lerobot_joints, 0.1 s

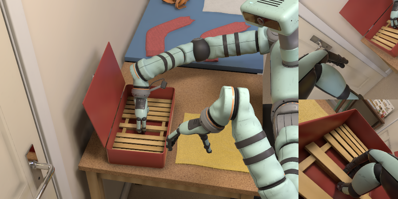R joints 93 19 -53 63 114 -83 -12, 580 109 19, -1 -1 -100, -4 100 -1, 15, tips 13 24 104, 18 52 105, 3 53 105. L joints 0 90 68 124 143 -126 80, 381 392 250, 0 0 -100, -100 0 0, 81, tips 13 10 103, 18 -89 104, 3 -90 105. Torso joints 116. Base. Camera 303 1125 1039, 18 -74 -65, -98 -21 -4
{"right_j1.pos": 93.1, "right_j2.pos": 19.4, "right_j3.pos": -53.3, "right_j4.pos": 63.4, "right_j5.pos": 113.7, "right_j6.pos": -83.2, "right_j7.pos": -12.4, "right_grip.pos": 19, "right_thumb_x.pos": 12.6, "right_thumb_y.pos": 24.4, "right_thumb_z.pos": 103.8, "right_index_x.pos": 17.7, "right_index_y.pos": 51.7, "right_index_z.pos": 105.3, "right_middle_x.pos": 3.4, "right_middle_y.pos": 52.5, "right_middle_z.pos": 104.8, "left_j1.pos": 0.3, "left_j2.pos": 90.4, "left_j3.pos": 68.2, "left_j4.pos": 124.2, "left_j5.pos": 142.6, "left_j6.pos": -126.3, "left_j7.pos": 79.9, "left_grip.pos": 100, "left_thumb_x.pos": 12.7, "left_thumb_y.pos": 10.3, "left_thumb_z.pos": 103.3, "left_index_x.pos": 17.8, "left_index_y.pos": -89.0, "left_index_z.pos": 104.3, "left_middle_x.pos": 3.4, "left_middle_y.pos": -89.5, "left_middle_z.pos": 105.2, "t1.pos": 115.7, "forward.pos": 0.0, "left.pos": 0.0, "turn_left.pos": 0.0}

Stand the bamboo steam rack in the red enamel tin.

{"right_j1.pos": 92.9, "right_j2.pos": 19.4, "right_j3.pos": -53.3, "right_j4.pos": 63.6, "right_j5.pos": 113.4, "right_j6.pos": -83.0, "right_j7.pos": -12.5, "right_grip.pos": 0, "right_thumb_x.pos": 13.6, "right_thumb_y.pos": 31.4, "right_thumb_z.pos": 102.9, "right_index_x.pos": 17.7, "right_index_y.pos": 47.7, "right_index_z.pos": 104.2, "right_middle_x.pos": 3.4, "right_middle_y.pos": 51.5, "right_middle_z.pos": 104.9, "left_j1.pos": 0.3, "left_j2.pos": 90.4, "left_j3.pos": 68.2, "left_j4.pos": 124.2, "left_j5.pos": 142.6, "left_j6.pos": -126.3, "left_j7.pos": 79.9, "left_grip.pos": 100, "left_thumb_x.pos": 12.7, "left_thumb_y.pos": 10.3, "left_thumb_z.pos": 103.3, "left_index_x.pos": 17.8, "left_index_y.pos": -89.0, "left_index_z.pos": 104.3, "left_middle_x.pos": 3.4, "left_middle_y.pos": -89.5, "left_middle_z.pos": 105.2, "t1.pos": 115.7, "forward.pos": 0.0, "left.pos": 0.0, "turn_left.pos": 0.0}
